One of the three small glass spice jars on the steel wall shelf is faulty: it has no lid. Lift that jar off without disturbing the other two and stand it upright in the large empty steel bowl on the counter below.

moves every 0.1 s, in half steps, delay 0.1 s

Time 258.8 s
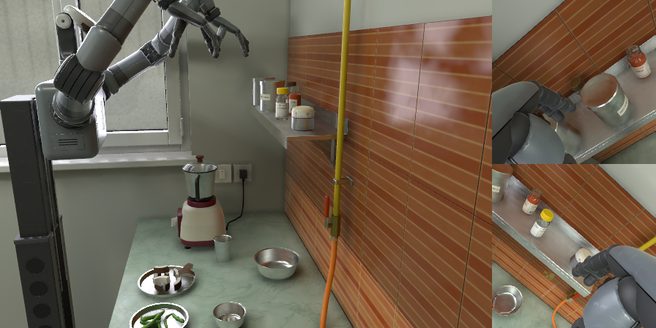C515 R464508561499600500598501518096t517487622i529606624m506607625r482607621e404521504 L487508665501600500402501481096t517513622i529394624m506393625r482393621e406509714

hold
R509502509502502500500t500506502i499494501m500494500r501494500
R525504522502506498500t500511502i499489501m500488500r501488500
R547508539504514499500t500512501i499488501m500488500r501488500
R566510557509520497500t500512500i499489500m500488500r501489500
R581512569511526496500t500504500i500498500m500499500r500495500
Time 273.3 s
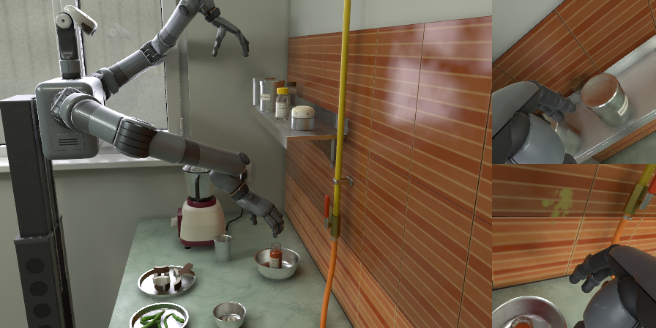C515 R516644577521593531583500444079t517499624i528594625m506595625r483595621e430558519 L487508666501600500402501481096t517513622i529394624m506393625r482393621e406509714

hold
hold
R498502500
hold
hold
hold
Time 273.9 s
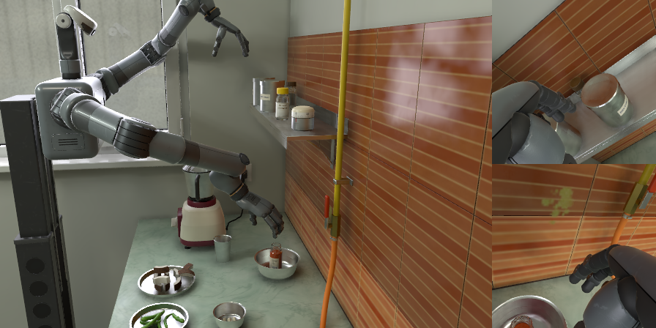C515 R516644577521593531583500444079t517499624i528594625m506595625r483595621e430558519 L487508666501600500402501481096t517513622i529394624m506393625r482393621e406509714

hold
hold
hold
hold
hold
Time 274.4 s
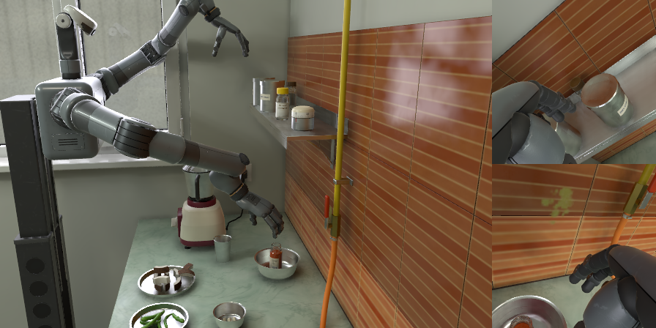C515 R516644577521593531583500444079t517499624i528594625m506595625r483595621e429558519 L487508666501600500402501481096t517513622i529394624m506393625r482393621e406509714

hold
hold
hold
hold
hold
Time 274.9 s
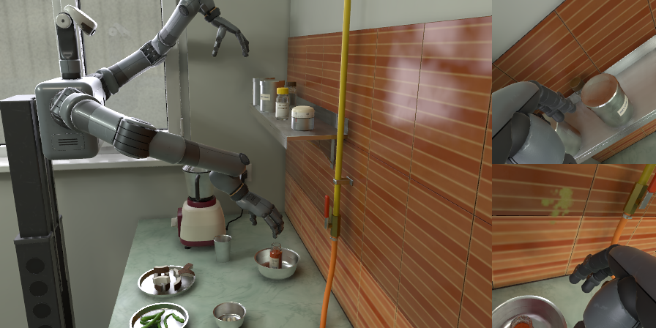C515 R516644577521593531583500444079t517499624i528594625m506595625r483595621e429558519 L487508666501600500402501481096t517513622i529394624m506393625r482393621e406509714

done
